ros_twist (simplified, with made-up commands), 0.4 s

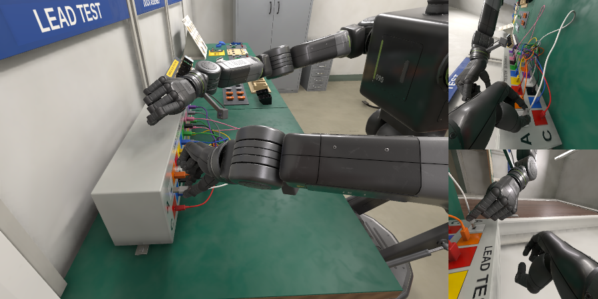R 722 182 203, 79 45 -40, -22 83 51, 6, tips 17 32 106, 18 62 108, 6 43 74, -10 40 66, -21 39 59. L 636 265 99, 61 -5 -79, -7 99 -11, 4, tips 13 -32 125, 16 -58 126, 7 -45 62, -10 -43 56, -22 -42 51. Base. Camera 572 622 431, -2 -83 -56, -100 4 -2

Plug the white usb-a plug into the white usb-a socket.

right_twist: {linear: {x: 0.000, y: 0.000, z: 0.000}, angular: {x: 0.00, y: 0.00, z: 0.00}}
right_gripper: {position: 0.006}
right_thumb: {thumb_x: 0.000, thumb_y: 0.000, thumb_z: 0.000}
right_index: {index_x: 0.000, index_y: 0.000, index_z: 0.000}
right_middle: {middle_x: 0.000, middle_y: 0.000, middle_z: 0.000}
right_ring: {ring_x: 0.000, ring_y: 0.000, ring_z: 0.000}
right_little: {little_x: 0.000, little_y: 0.000, little_z: 0.000}
left_twist: {linear: {x: 0.006, y: -0.001, z: 0.000}, angular: {x: 0.00, y: 0.00, z: 0.00}}
left_gripper: {position: 0.000}
left_thumb: {thumb_x: 0.000, thumb_y: 0.000, thumb_z: 0.000}
left_index: {index_x: 0.000, index_y: 0.000, index_z: 0.000}
left_middle: {middle_x: 0.000, middle_y: 0.000, middle_z: 0.000}
left_ring: {ring_x: 0.000, ring_y: 0.000, ring_z: 0.000}
left_little: {little_x: 0.000, little_y: 0.000, little_z: 0.000}
cmd_vel: {linear: {x: 0.000, y: 0.000}, angular: {z: 0.000}}
